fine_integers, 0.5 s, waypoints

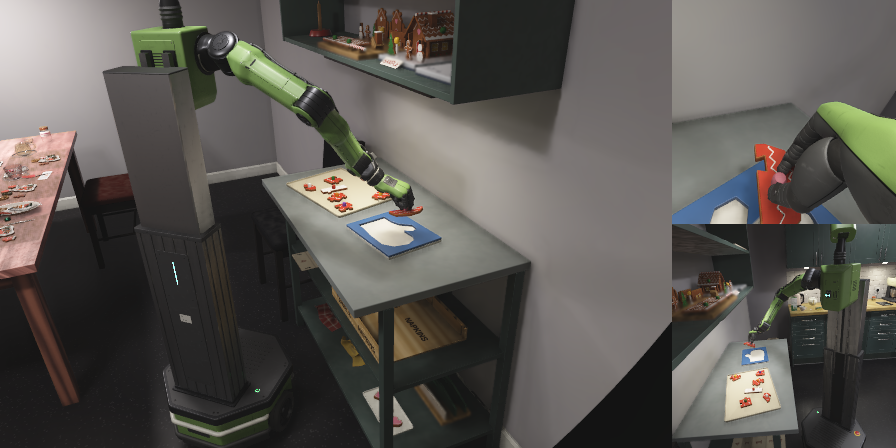R 206 -685 118, 30 -21 -93, -20 -97 15, 4, tips 15 33 125, 15 61 125, 6 44 70, -10 41 62. Base. Camera -1275 -1039 835, 82 34 -45, 36 -93 -5
20597,-68502,11849,29068,-2521,4849,397,1542,3310,12469,1548,6052,12536,627,4363,7032,-1016,4055,6222,0,0,0

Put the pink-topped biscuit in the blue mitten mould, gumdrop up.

17338,-69221,7913,31285,2104,4864,49,1505,3597,12351,1537,5737,12447,619,4350,7007,-1018,4051,6289,2,0,0
